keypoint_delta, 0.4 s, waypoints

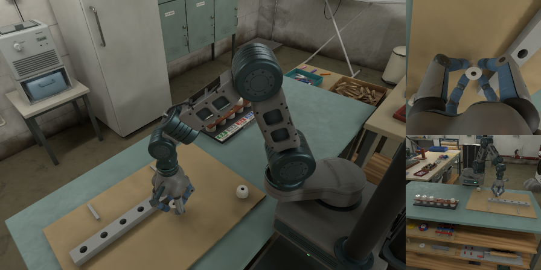R -122 707 516, 0 100 0, -45 0 89, 33, tips 0 -26 157, 27 0 157, 0 26 157, -25 0 157. Base. Camera 771, -3 64 77, 100 4 0

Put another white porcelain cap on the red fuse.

R511419528497501516506501487t500507497i488500495m500487494r511500495 B500500500
